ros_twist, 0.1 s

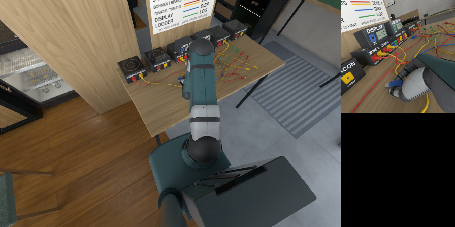R 632 -186 819, 82 29 -50, 34 -94 0, 3, tips 17 35 123, 15 62 124, 6 45 64. Base. Head -22 62. Camera 0 149 1579, 43 -18 -88, -38 -93 0

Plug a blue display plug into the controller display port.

twist: {linear: {x: 0.035, y: -0.062, z: 0.107}, angular: {x: 0.05, y: 0.02, z: -0.09}}
gripper: {position: 0.000}
thumb: {thumb_x: -0.010, thumb_y: -0.044, thumb_z: 0.019}
index: {index_x: -0.008, index_y: 0.039, index_z: 0.018}
middle: {middle_x: 0.000, middle_y: 0.010, middle_z: -0.009}
cmd_vel: {linear: {x: 0.000, y: 0.000}, angular: {z: 0.00}}
head: {pan: 0.00, tilt: 0.00}
